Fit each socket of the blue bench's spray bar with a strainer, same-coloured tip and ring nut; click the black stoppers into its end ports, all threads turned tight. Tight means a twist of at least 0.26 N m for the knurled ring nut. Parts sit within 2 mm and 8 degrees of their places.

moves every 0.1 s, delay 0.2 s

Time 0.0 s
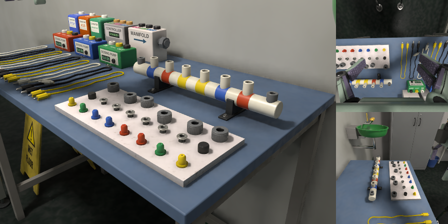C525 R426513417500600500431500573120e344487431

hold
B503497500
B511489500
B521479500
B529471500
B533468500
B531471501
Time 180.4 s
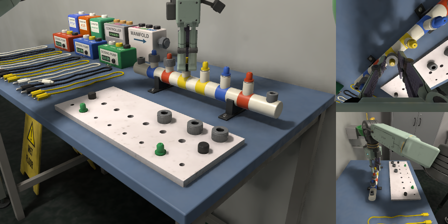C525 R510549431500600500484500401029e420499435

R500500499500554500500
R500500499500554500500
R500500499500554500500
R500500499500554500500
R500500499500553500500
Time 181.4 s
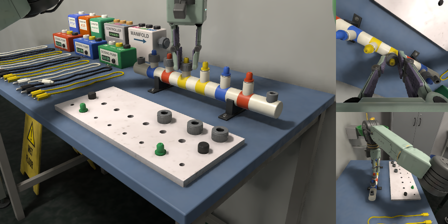C525 R510549431500600500406500533029e421508437

hold
R499500500500504500500
hold
hold
R500500500500502500510
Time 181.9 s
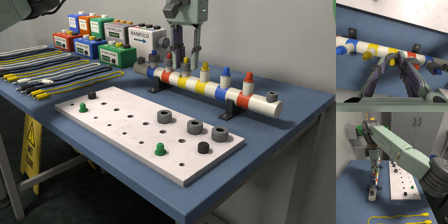C525 R510549431500600500416500554029e422509437

R500500500500501500508
R499500500
hold
hold
hold
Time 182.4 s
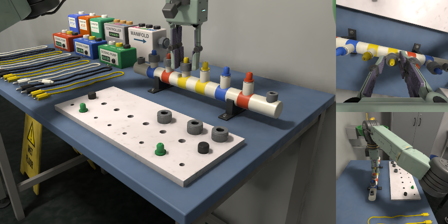C525 R509549431500600500416500555037e422509437

R500486500
R500474499500499500500
R498477493500490500500
R496493485500480500505
R493504478500466501500
R491508474500457500500
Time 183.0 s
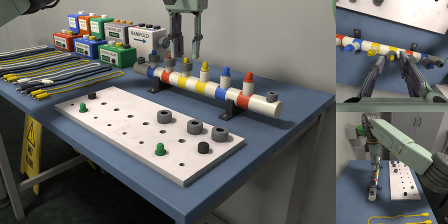C525 R509542429500600500412500547037e421504436

R490510471500451500500
R490511471500450500500
R491512470499450500500
R490513470499450500500
R490513470499450500500
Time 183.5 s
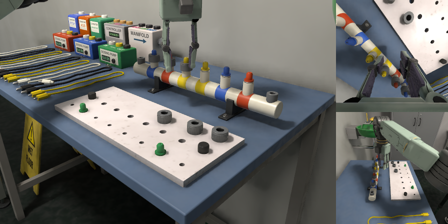C525 R504547416500600501404500471042e417500436

R491513470500450500500e498497499
R491513471500450500500e500503501
R491513472499451500500e502508503
R492511476499450500500e501507503
R494510480500452500500e502499499
